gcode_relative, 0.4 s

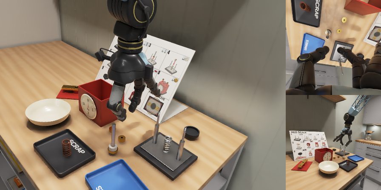R 578 -349 163, 6 0 -100, 97 -22 6, 24, tips 0 -25 176, 30 125 157, 0 22 178, -30 118 162. Camera 72 -541 514, 84 25 -49, 34 -94 9

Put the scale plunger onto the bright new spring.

G91 G1 X-7.8 Y22.3 Z-10.3 A-0.5 B-0.3 C2.5 S24.2
M100 (ring) 0.0 -2.1 1.8
